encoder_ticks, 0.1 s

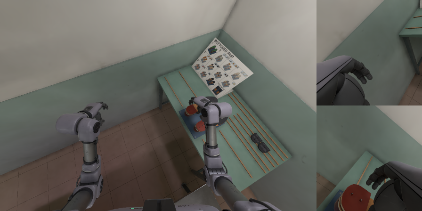R joints 5 8 116 21 -84 -16, 485 -261 972, 2 0 -100, 92 39 2, 63, tips 15 8 124, 24 86 125, 5 86 125, -11 40 66, -27 38 60. L joints 1 16 134 13 -97 11, 431 312 1058, 0 0 -100, -100 0 0, 63, tips 15 -7 124, 24 -86 125, 5 -86 125, -11 -40 66, -27 -38 59. Torso joints 563. Base. Camera 219 -1 1652, 39 -1 -92, -4 -100 0
2101,2140,3364,2282,1096,1863,63,15,8,124,24,86,125,5,86,125,-11,40,66,-27,38,60,2060,2228,3575,2194,947,2173,63,15,-7,124,24,-86,125,5,-86,125,-11,-40,66,-27,-38,59,563,0,0,2048

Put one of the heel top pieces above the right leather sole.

2099,2146,3365,2286,1097,1865,63,16,8,124,24,86,125,5,86,125,-11,40,66,-27,37,60,2060,2219,3575,2188,945,2168,64,15,-7,124,24,-86,125,5,-86,125,-12,-39,66,-27,-38,59,563,-8,-18,2012
